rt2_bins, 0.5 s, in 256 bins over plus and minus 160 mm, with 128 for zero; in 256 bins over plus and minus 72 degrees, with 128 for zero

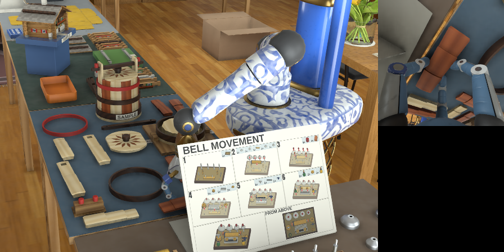R 511 91 20, 0 0 -100, -24 -97 0, 41, tips 0 -34 146, 20 16 144, -20 16 144. Base. Camera 1390 1041 899, -61 -65 -44, -74 67 4

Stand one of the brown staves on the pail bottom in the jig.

0 154 77 157 126 154 196 209 128 128 128 128 128 128 128 128 128 128 128 128
